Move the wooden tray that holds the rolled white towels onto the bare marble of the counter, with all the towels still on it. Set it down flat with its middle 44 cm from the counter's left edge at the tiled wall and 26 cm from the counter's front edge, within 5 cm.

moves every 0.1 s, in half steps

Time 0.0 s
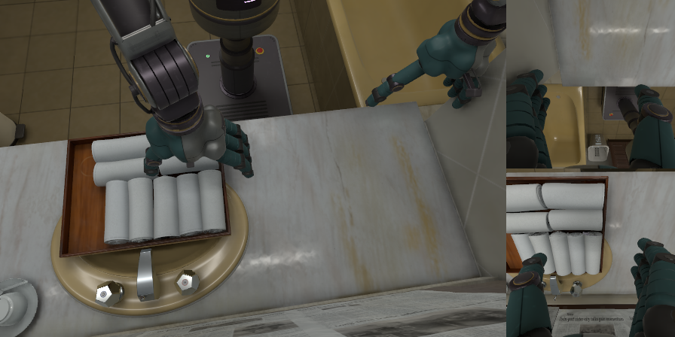C570 R473682318500600500599500513202t500381732i537616735m500616735r463616735e433520392 L620683370500600500401500487202t500620732i537383734m500383734r463383734e597507434

R498496501 L498496501t500499500i500501500m500501500r500501500
R494498502 L494496502t500494500i500506500m500506500r500506500
R491498502499500498500 L489496498t500488500i500512500m500512500r500512500
R484496502498500497500 L476496495498500501500t500489500i500512500m500512500r500512500
R478494501496500495500 L463494490t500491500i500510500m500510500r500510500
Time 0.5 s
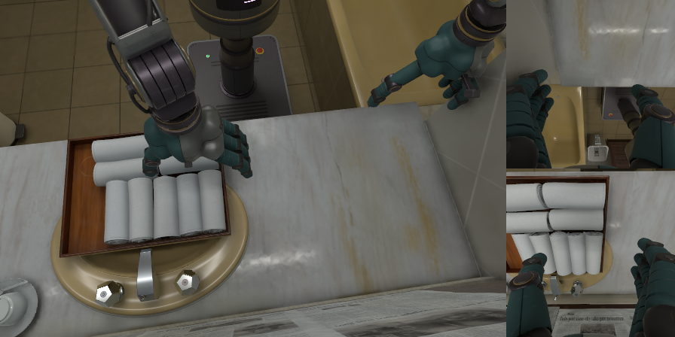C570 R472682318500600500599500513202t500381732i537616735m500616735r463616735e432520392 L618683370500600500401500487186t500609732i537395735m500395735r463395735e597507434

R468494501495502496500 L446494485498500504500t500494500i500504500m500504500r500504500
R460494500494502495500 L433494480498500504500t500503500i500501500m500501500r500501500
R451496502492502493500 L420496477499500506500t500496502i500504501m500504501r500504501
R443494500490502490500 L404496472498502507500t500500499i500501500m500501500r500501500
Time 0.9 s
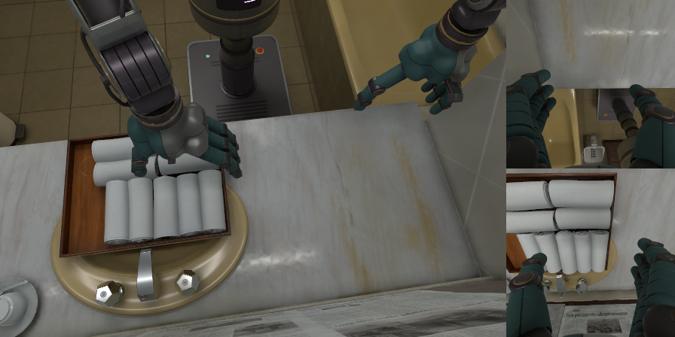C570 R465681318504600495599497512202t500381732i537616735m500616735r463616735e425517395 L605683365497600499401497487179t500607733i537399735m500399735r463399735e592506431

R437494500492502489500 L394496469498502507500t500496500i500501500m500501500r500501500
R434494499492502489500 L390496467496500508500t500490501i500505500m500505500r500505500
R436496498490502490500 L392496466496500508500t500498500i500500499m500499500r500499500
R437498500490502490500 L395496466496500508500t500493500i500503500m500503500r500503500e479512476
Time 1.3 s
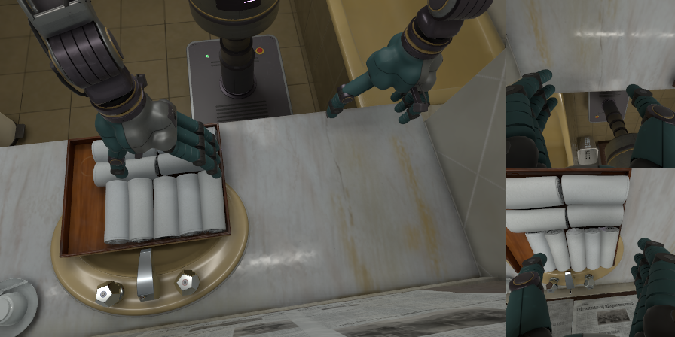C570 R452681317511599488599490511202t500381732i537616735m500616735r463616735e412515400 L583683358492600497401492488168t500599733i537403735m500403735r463403735e584506427

R437496502490504490500 L396496468497500510500t500504498i500496499m500497499r500497499e479514476
R436496501490504490500 L395498466496500511500i500497500e478516474
R437498502490502490500 L395498466496502511500t500505499e474516472
R437498500490502490500 L393500468494502509500e473518470
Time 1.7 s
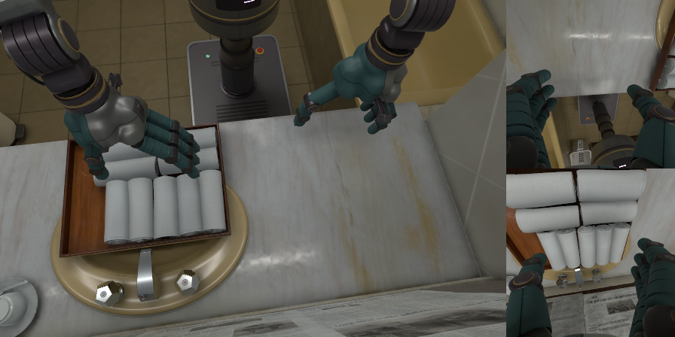C570 R439681317517597481598484510202t500381732i537616735m500616735r463616735e399515405 L561683351487599495402486488173t500602732i537400735m500401734r463401734e578508422

R437500500489502488500 L395500466496500508500m500499500r500499500e473518470
R438500501489502488500 L395500466494500509500e472520469
R437502502490504490500 L396500468496500511500e470522470
R437502502490504490500 L396502468496500511500e470524470
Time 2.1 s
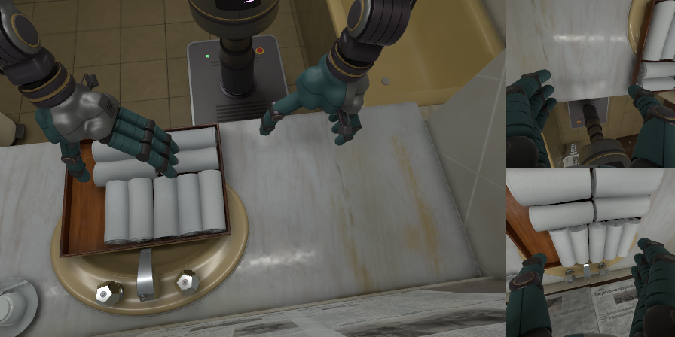C570 R426682316524593473597478510202t500381732i537616735m500616735r463616735e384518412 L538684344482598493403481488175t500603732i537399735m500400734r463400734e570510416

R438504504490502490500 L397504470494500509500e469528468
R438504501489502488500 L398504467494500509500
R440504503489502488500 L398504467494500509500
R440506503489502488500 L399506468494502509500
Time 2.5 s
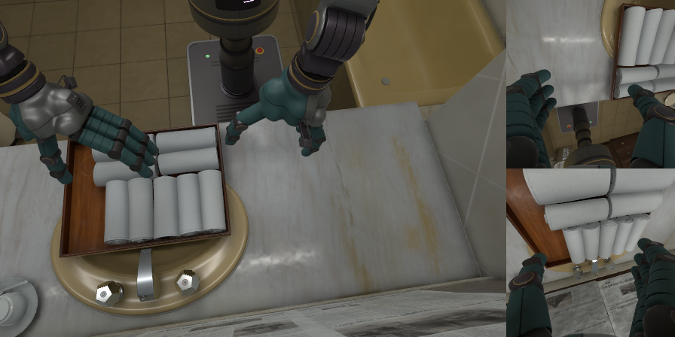C570 R414683316530590467596472510202t500381732i537616735m500616735r463616735e368524421 L516686337476597492404475489175t500603732i537399735m500400734r463400734e561515410

R440508503489504488500 L400508467494502509500
R440510503489504488500 L402510469496500511500
R444512502489502488500 L404510469496500511500
R450514503490502490500 L413510470494500509500
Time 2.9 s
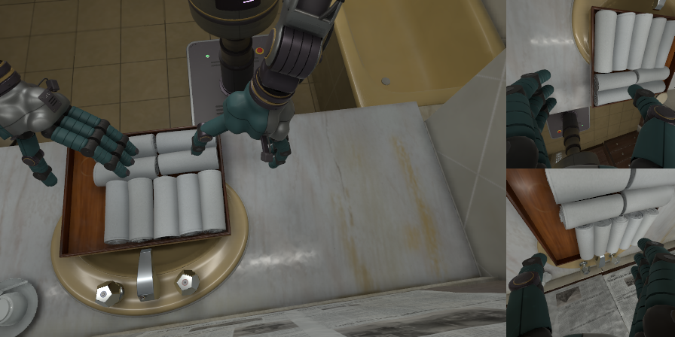C570 R401686316535585460593466511202t500381732i537616735m500616735r463616735e353535431 L495688330471595491405470490175t500603732i537399735m500400734r463400734e552521404

R455514504491502492500 L421510474493500508500
R461512504491502492500 L432510479495500506500
R466510505492502493500 L442510483495500506500e482534479
R472510503494502495500 L452508483e488534481
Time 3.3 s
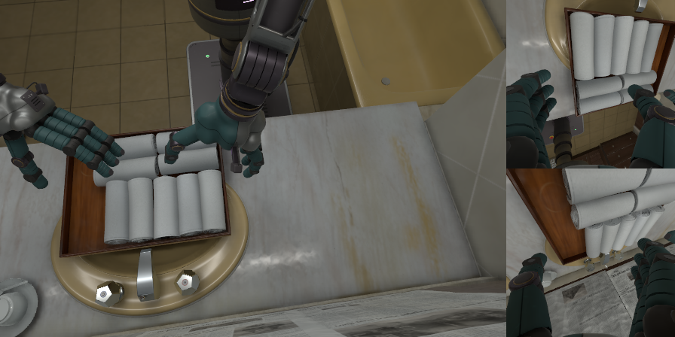C570 R392689316539580455592462512202t500381732i537616735m500616735r463616735e343546439 L479691325467594489406466491175t500603732i537399735m500400734r463400734e545527400

R480506500494502495500 L462508489496498505500e490530483
R484506502495502496500 L470504490496498505500e488524487
R488504504496502498500 L478502494e492520489
R494500505 L488500497e494516492
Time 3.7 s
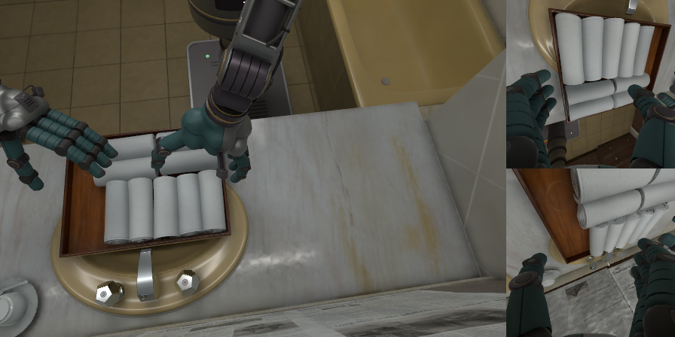C570 R388691316541578453591459512202t500381732i537616735m500616735r463616735e338552443 L471693322465593488407464491175t500603732i537399735m500400734r463400734e543531398

L496498498e497512492
R501496502 Le498510494
L501496502
hold
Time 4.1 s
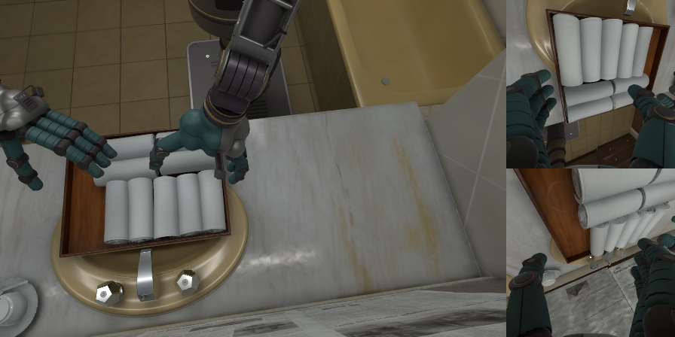C570 R388691316541578452591459512202t500381732i537616735m500616735r463616735e338552443 L471693322465593487407464491175t500603732i537399735m500400734r463400734e543531398

hold
hold
hold
R504492505 L504494505
L504492505
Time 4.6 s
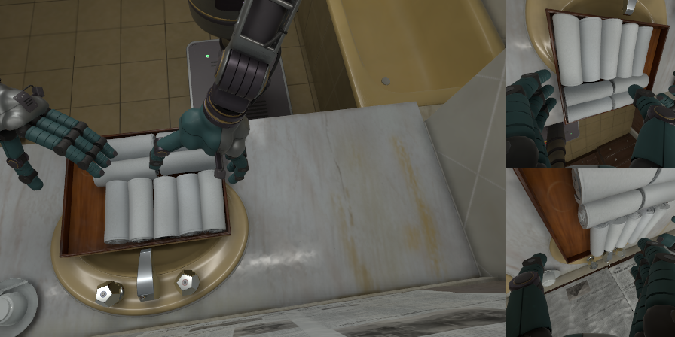C570 R388691316541578452591459512202t500381732i537616735m500616735r463616735e338552444 L471693322465593487407464491175t500603732i537399735m500400734r463400734e543531398

hold
hold
L502498503
hold
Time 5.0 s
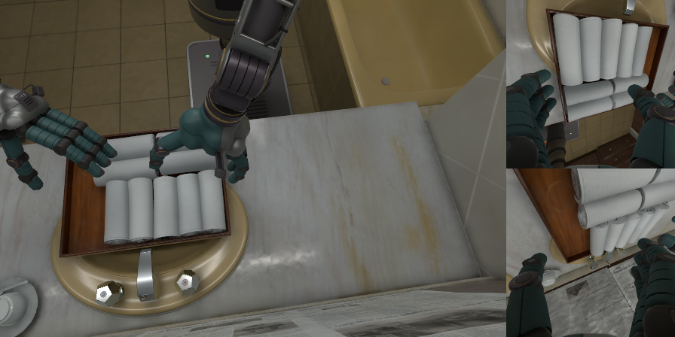C570 R388691316541578452591459512202t500381732i537616735m500616735r463616735e338552444 L471693322465593487407464491175t500603732i537399735m500400734r463400734e543530398

R505504504 L508502504
R509518508 L515512504
R509538508 L514530502501502502500
R509550506 L506548501
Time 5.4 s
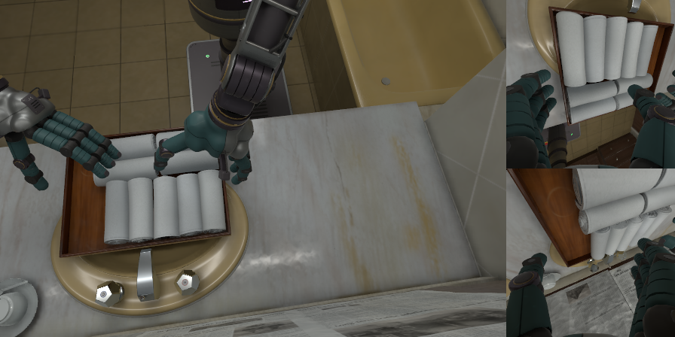C570 R389697317541578452591459512202t500381732i537616735m500616735r463616735e338555443 L473697322464593488407463491175t500603732i537399735m500400734r463400734e544533397

R510554503 L497556502
R508552501 L492552503
R511540504 L490538503497498500500
R518526507 L490526500
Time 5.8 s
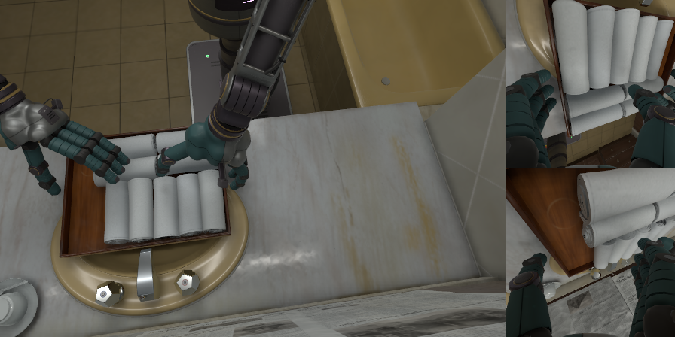C570 R391707317541578452590459512202t500381732i537616735m500616735r463616735e337564440 L470708322464593488407463491175t500603732i537399735m500400734r463400734e543542393

R525510506 L481514502
R536502508 L476502498
R544498509 L466498498
R550496510500500500500 L465496496
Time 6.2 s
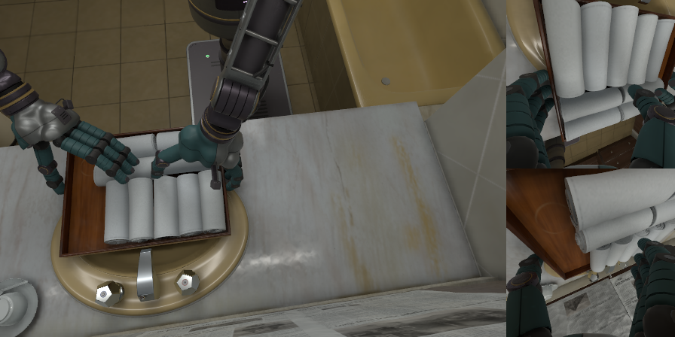C570 R397709318540578451591461512202t500372728i537616735m500616735r463616735e338562437 L466710321465593487407464491180t500603732i537395734m500395733r463395733e538544392

R552496509t500507503 L463496498m500504501r500504501
R550496510t500514506 L464496499i500507501m500508502r500508502
R543494508t500521510 L468496501i500511502m500512503r500513503
R536494508t500528513 L472494503i500515503m500515504r500516504
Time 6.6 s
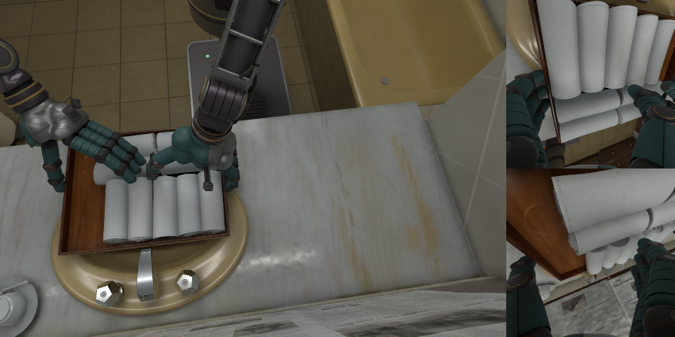C570 R400709319538578451592462511202t500360721i537616735m500616735r463616735e341559434 L464710320468594488406467491187t500603732i537389731m500388731r463388731e532543393

R531490504t500534515 L475490504i500518504m500519505r500520505
R526488505t500537517 L475486504i500520505m500521506r500522506
R524478505t500540517 L476474505i500522505m500523506r500525506
R522468509t500543517 L476460508i500523505m500525506r500526506
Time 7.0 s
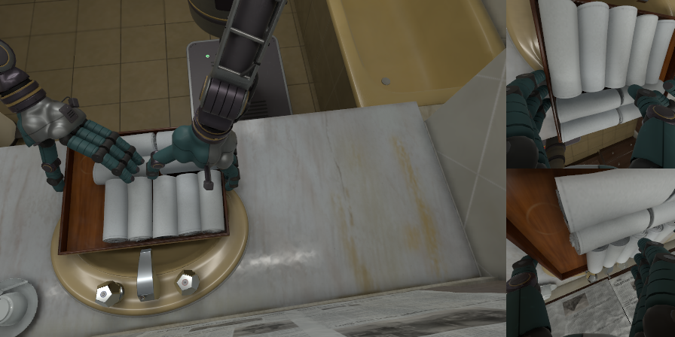C570 R399707319538578451592462511202t500364724i537616735m500616735r463616735e341558435 L464709321468594488406466491184t500603732i537392732m500391733r463391732e532542393

R522464513t500544517 L473452510i500524505m500526505r500527506
R524468515t500547517 L472454513i500524505m500526505r500528506
R527476512t500548516 L471466512i500524504m500526504r500528505
Rt500547515 Li500524504m500526504r500528505
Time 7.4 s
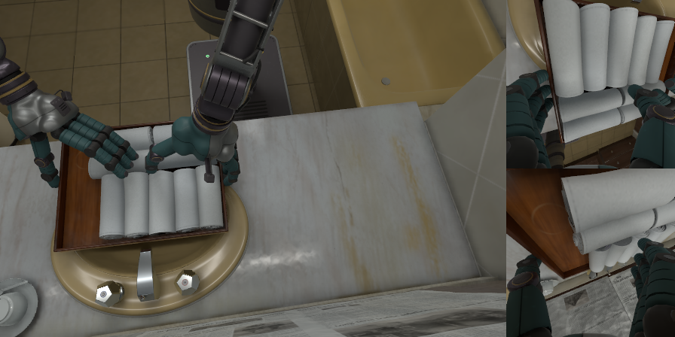C570 R396703321537579451592463510202t500372728i537616735m500616735r463616735e340553437 L465703323467594487406466491179t500603732i537397734m500396734r463395734e534537395

Rt500545514 L470484500m500526504r500528505
Rt500544514 Li500523504r500528504
Lm500526504r500528504
Rt500544513 Li500523504r500528504
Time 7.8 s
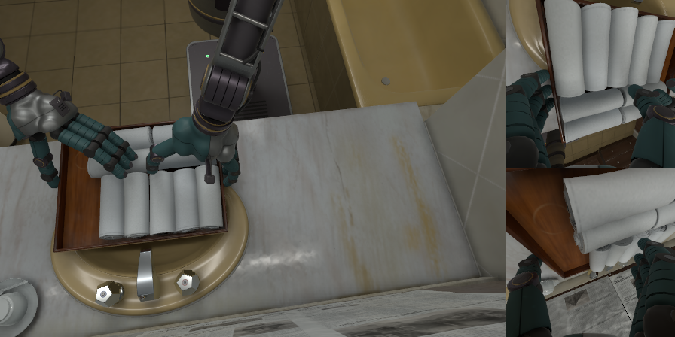C570 R396703320537579451592463510202t500373729i537616735m500616735r463616735e341553437 L465704323468594488406467491177t500603732i537399735m500398734r463398734e534537395

Lm500525503r500528504
R545494506t500545514 L471484502i500522503m500525503r500528504
R549494506t500545513 L477484502i500522503m500525503
R563492508t500546513 L488484504m500525503r500528503
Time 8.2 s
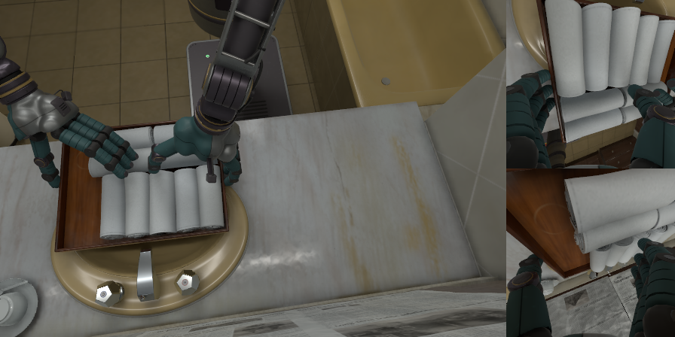C570 R396703321537579451593463510202t500374729i537616735m500616735r463616735e341553437 L467704323468594488406467491175t500603732i537400735m500400735r463399735e534537395

R577492510t500546513 L501482504
R595492514t500547513 L518482507
R608492514 L530484510
R623492518t500547513 L544484512
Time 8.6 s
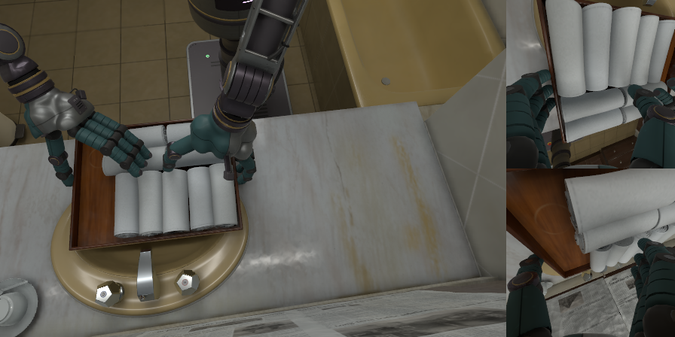C570 R407703322536579450593464510202t500375730i537616735m500616735r463616735e345549432 L478703325468594487406467491174t500603732i537401735m500400735r463400735e541535396

R637492520t500547513 L555486514i500520503
R647494522t500548513 L567484512m500523503
R655492524 L572486516i500519503
R658492524e548510437 L576484515e602512513
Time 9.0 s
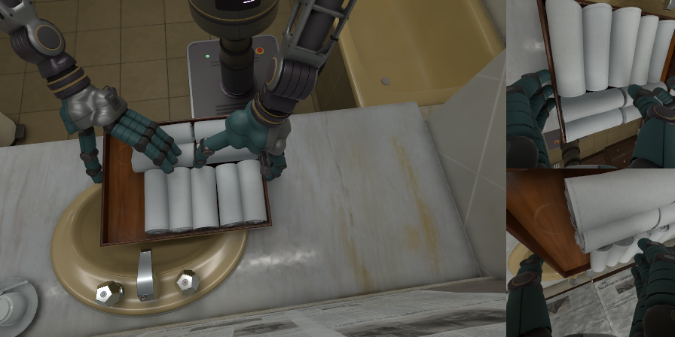C570 R428703324536579450593464510202t500375730i537616735m500616735r463616735e356543420 L499703327468594487406467491174t500603732i537401735m500400734r463400734e557533398

R659492526e550514437 L576486518e604514515
R658494527e555514436 L576486518e598516517
R658492527e561514434 L575488516e593516520
R659492526e565518436 L576488515m500523504e590520523
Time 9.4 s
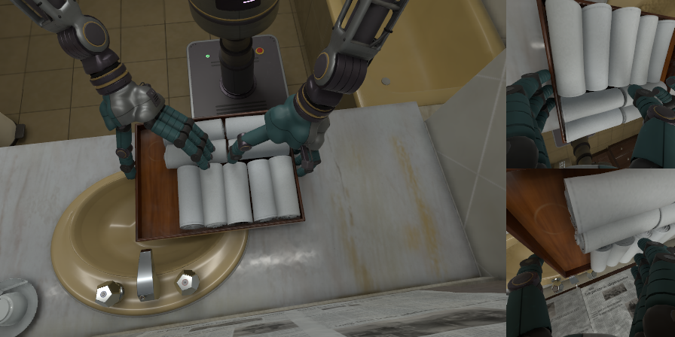C570 R451703327536579450593464509202t500375730i537616735m500616735r463616735e370540408 L522703331468594487406467491175t500603732i537401735m500400734r463400734e575532403

R659492526t500548513e569520438 L576488515i500518503e589520526
R660490520e572522439 L576488508m500522504r500527504e585524526
R660490513502492489500e576524441 L577488502500500510500e581528524
R662490499t500549513 L578488491500498510500i500519502e577534522
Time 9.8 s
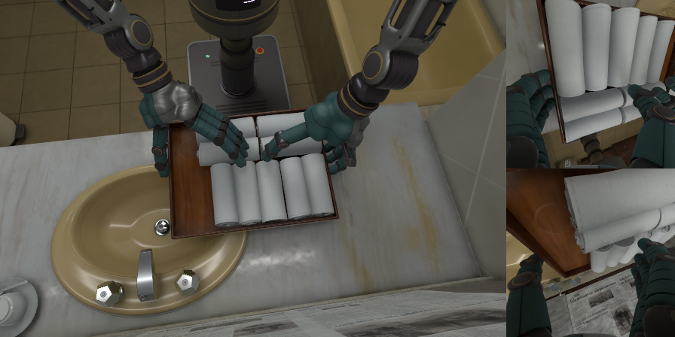C570 R474703328536579451593464510202t500375730i537616735m500616735r463616735e387539396 L545703332468594487406467491176t500603732i537400735m500399735r463399734e590533409

R662490489502490489500 L578490484i500519502
R661490482502490489500t500549512 L578490477499498508500m500524503
R657488480502490489500 L574492475499496508500r500529504
R648488484500490490500t500549512 L563490478
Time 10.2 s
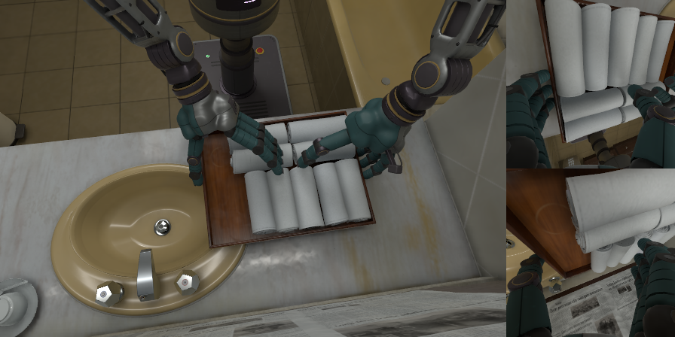C570 R498704322538579452592463512202t500377731i537616735m500616735r463616735e408539386 L569703327469594487406467488176t500603732i537399734m500399735r463399734e602537414

R640486487e570532467 L553490480498498511500
R629488496 L541490484497498510500
R620486500500492487500t500548511 L532492489m500525503r500530504
R606490508 L518492491497498510500i500520503
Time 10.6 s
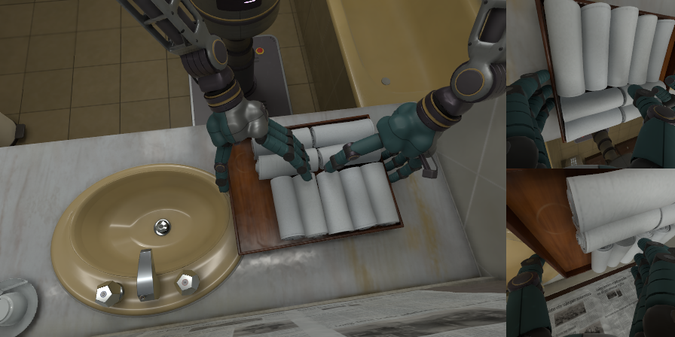C570 R515704318538579453592464514202t500378731i537616735m500616735r463616735e425539382 L587703325469594486406467487176t500603732i537399734m500399734r463399734e609542417

R597492510 L508496494
R586500515 L496504495
R576506515 L488510497
R565512516 L475518496r500531504
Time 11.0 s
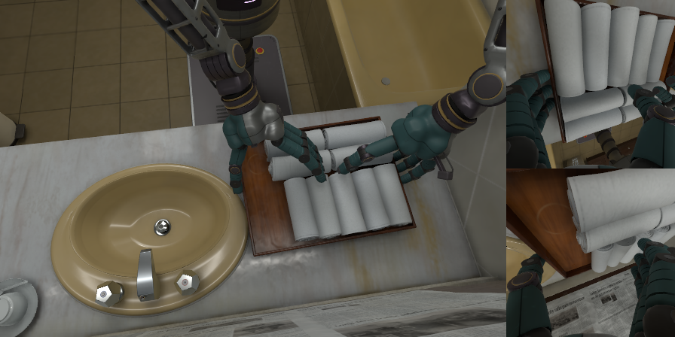C570 R524706318538579453592464514202t500379731i537616735m500616735r463616735e434541380 L596706325469594486407467487176t500603732i537399734m500399734r463399734e613546418

R556516515e489562478 L468522497
R549518516e482564479 L458524497i500520504m500526504
R545514514t500546511e478560481 L455522496
R542510516e478554484 L452514496
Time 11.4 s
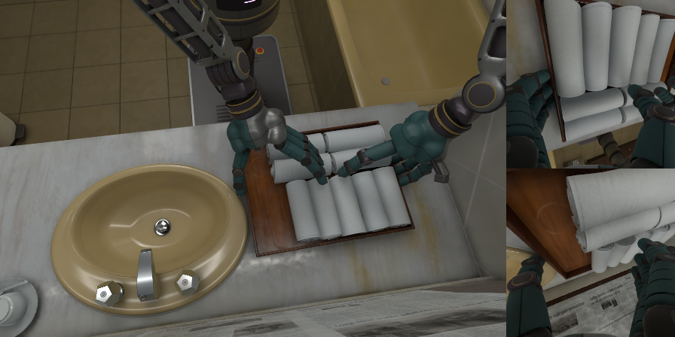C570 R525712318538579452592464514202t500378731i537616735m500616735r463616735e436547378 L597713325469594486407467487175t500603732i537400734m500399735r463399734e614551417

R542504513e475548486 L452506496r500532504
Rt500546511e474540489 L450502497r500531503
Rt500545511 Lm500525503r500531503
hold
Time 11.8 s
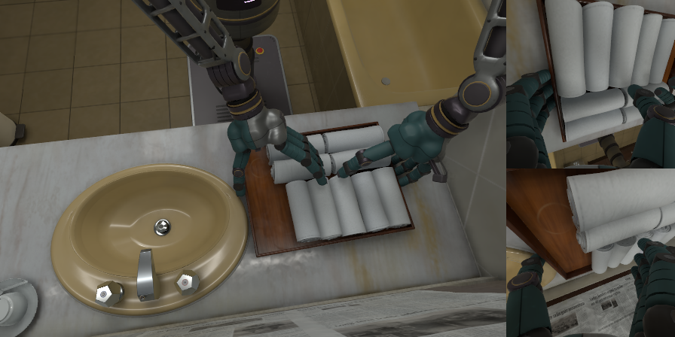C570 R525713318537579452593465514202t500379731i537616735m500616735r463616735e437548378 L597713325471594485406469487174t500603732i537401735m500401735r463400735e614551416

R542496516502494486500 L452500496
R542496516t500544511 Li500518503
Li500517503
Rt500543511 Lm500523503
R538494514 L454498499501500514500i500516503m500522503
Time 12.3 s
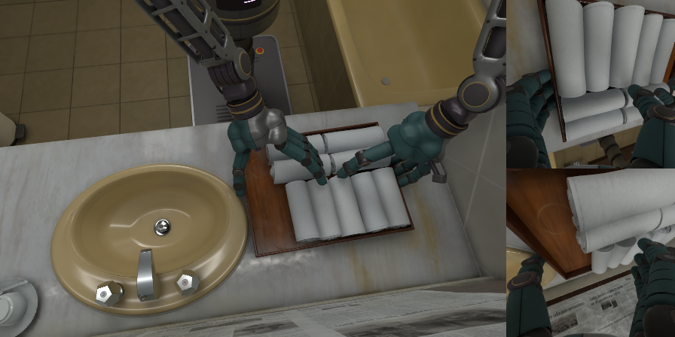C570 R525713318537579452593466515202t500379731i537616735m500616735r463616735e438548378 L597713325471594485406469487173t500603732i537402735m500401735r463401735e613551416

R530494513 L460498500r500528504
R517492510t500542511 L468498501501500512500i500515503
R503492508 L480498503502500509500m500521503e515528504
R492490503t500539510 L488496504i500512502r500526503e517530502
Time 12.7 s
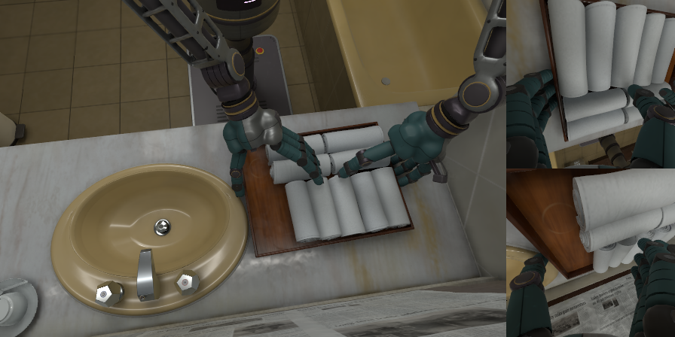C570 R522713318539579452592464515201t500387734i537616735m500616735r463616735e434548378 L598714325471595486406469487168t500603732i537406736m500406736r463406736e614551416

R483486500t500535508 L496494505500500507500i500510501m500516502r500523502e514524502
R479480498t500529506 L501490504501500504500i500506501m500512502r500518502e507516500
R478474497t500521504 L504484505501500502500i500502500m500508501r500514501e502508499
R480468500t500512503 L504476505502498499500i500498500m500503500r500509501e495496496
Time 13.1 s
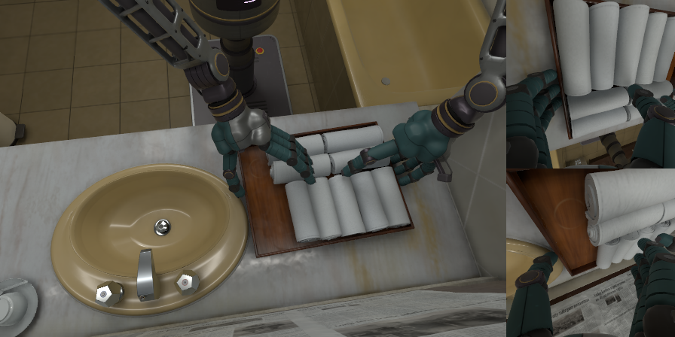C570 R517710317542578453591461516182t500407740i537616735m500616735r463616735e424548379 L601712326471595486406469487160t500603732i537412737m500415737r463416737e615551417

R484458502t500503501 L502464506502498496500i500492498m500499499r500504500e488480497
R484442505t500496499 L499448508501500492500i500489498m500494499r500499500
R482426513t500479495 L495430514503500488500i500490498m500488498r500495499
R485412524t500475493e486430535 L488420521504500485500m500487498r500485498
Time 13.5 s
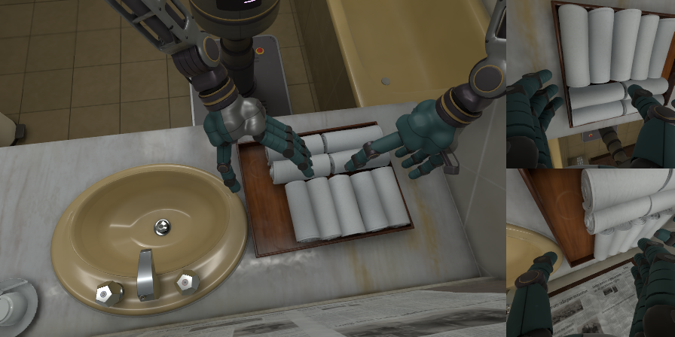C570 R514698319543577453590459516190t500398738i537616735m500616735r463616735e419540383 L601702328477596487404475486167t500603732i537401735m500407736r463415737e611541418

R489406536t500478493e491422542 L482416526504500482500r500484498
R491410542t500487495e497422542 L478422531506500481500m500495499r500488498
R492422543e498430541 L477430530507500482500
R493440538e500446533 L481446524506502485500
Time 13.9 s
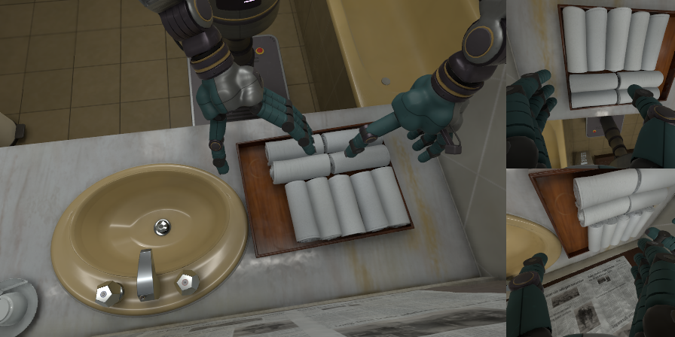C570 R512681327543577453590459516202t500382732i537616735m500616735r463616735e416523393 L597687334489599488402488485174t500603732i537400735m500401735r463401735e599523421

R494462529e500468523 L487466520506502491500m500499500
R499476518e501484512 L493480510505502494500
L498492507503500498500
hold
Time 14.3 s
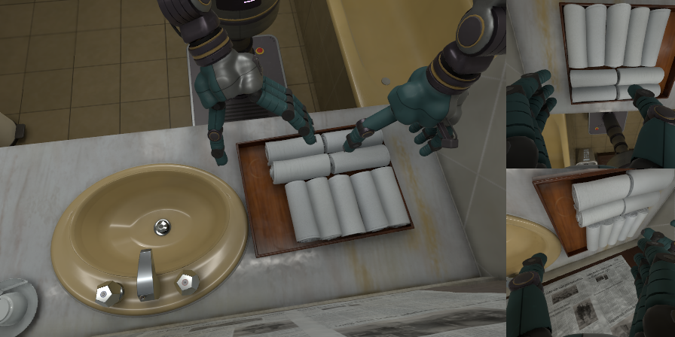C570 R512677330543577453590459516202t500381732i537616735m500616735r463616735e416518396 L596684336493599490401492485175t500603732i537400735m500400735r463400735e593517421

hold
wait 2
L498496501
R497496502 L497496502
R495498504
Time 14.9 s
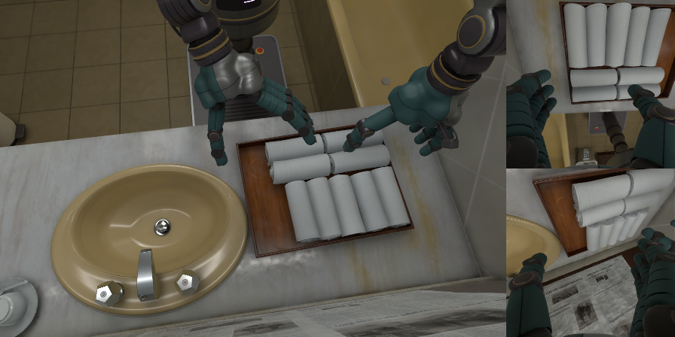C570 R512677330543577454590459516202t500381732i537616735m500616735r463616735e416518396 L596684336493599490401491485175t500603732i537400735m500400735r463400735e593517421

L497496502
hold
hold
R498496501
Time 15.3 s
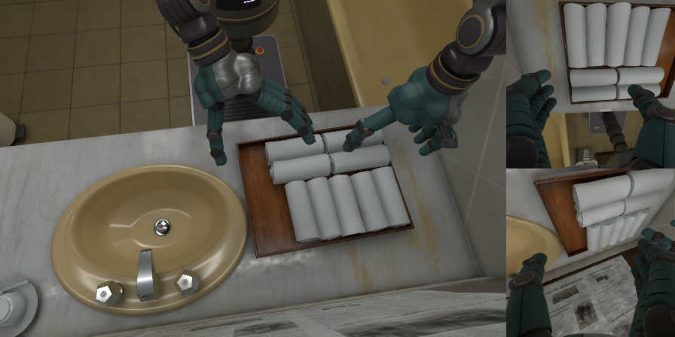C570 R511677330543577454590459516202t500381732i537616735m500616735r463616735e415518396 L596684336493599490401491485175t500603732i537400735m500400735r463400735e593517421

hold
hold
hold
hold
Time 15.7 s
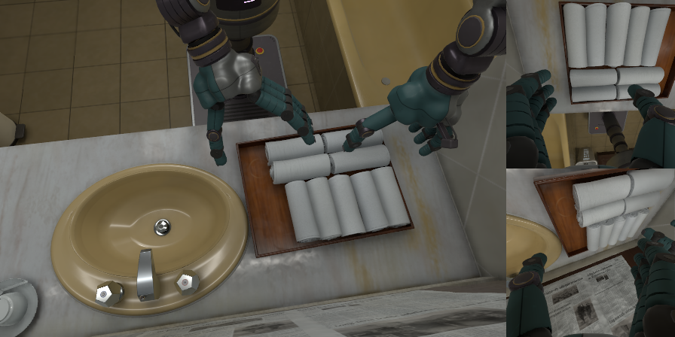C570 R511677330543577454590459516202t500381732i537616735m500616735r463616735e415518396 L596684336493599490401491485175t500603732i537400735m500400735r463400735e593517421

hold
hold
hold
hold
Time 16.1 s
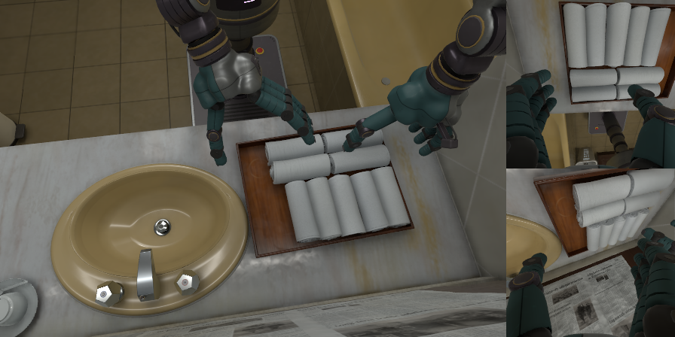C570 R511677330543577454590459516202t500381732i537616735m500616735r463616735e415518396 L596684336493599490401491485175t500603732i537400735m500400735r463400735e593517421

done
